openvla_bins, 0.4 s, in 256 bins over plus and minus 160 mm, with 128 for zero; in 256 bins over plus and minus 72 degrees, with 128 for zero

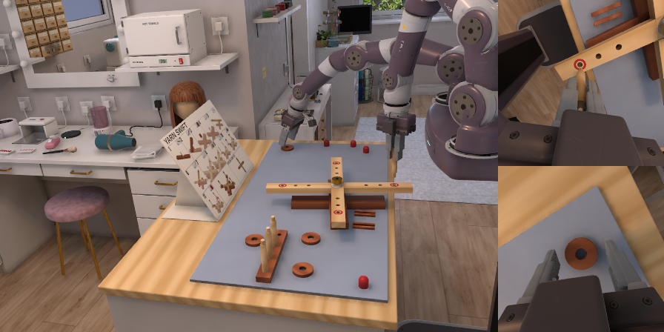R 154 -108 1862, -22 78 58, 58 -38 72, 66. L 417 -33 1319, 9 91 40, -70 -23 68, 14. Base. Camera 703, -8 -91 -40

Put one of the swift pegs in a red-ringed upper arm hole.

128 128 128 128 128 128 178 130 141 132 128 128 128 0 128 128 128
